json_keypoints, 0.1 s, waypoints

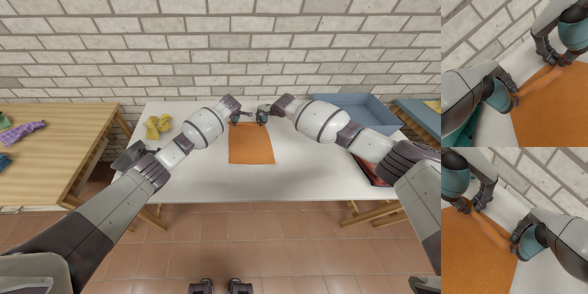R 867 -244 820, 4 1 -100, 98 18 4, 5, tips 23 50 149, 30 73 152, 6 77 153. L 867 -86 820, 4 -1 -100, -98 17 -4, 5, tips 23 -50 150, 30 -74 153, 6 -77 152. Base. Head 0 52. Camera 162 0 1483, 62 0 -79, 0 -100 0
{"right": {"points": [863.1, -245.2, 940.4, 855.3, -246.6, 820.0, 879.6, -242.2, 820.9], "thumb": [22.6, 49.9, 149.1], "index": [30.1, 73.0, 152.0], "middle": [6.0, 77.0, 152.6]}, "left": {"points": [862.0, -84.6, 940.0, 854.3, -84.0, 819.6, 879.4, -88.4, 820.7], "thumb": [22.8, -49.8, 149.8], "index": [30.1, -74.5, 152.6], "middle": [5.8, -76.9, 152.5]}, "base": [0.0, 0.0, 0.000], "head": [-0.001, 0.907]}

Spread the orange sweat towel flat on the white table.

{"right": {"points": [863.4, -247.0, 934.6, 851.5, -248.0, 814.1, 883.4, -242.3, 815.3], "thumb": [21.6, 43.5, 151.6], "index": [30.1, 75.8, 153.5], "middle": [6.0, 77.1, 153.5]}, "left": {"points": [862.4, -83.4, 934.2, 849.6, -82.3, 813.6, 884.1, -88.5, 815.0], "thumb": [21.3, -42.1, 152.5], "index": [30.1, -77.7, 153.7], "middle": [5.8, -77.6, 152.9]}, "base": [-0.1, 0.2, 0.000], "head": [0.015, 0.905]}
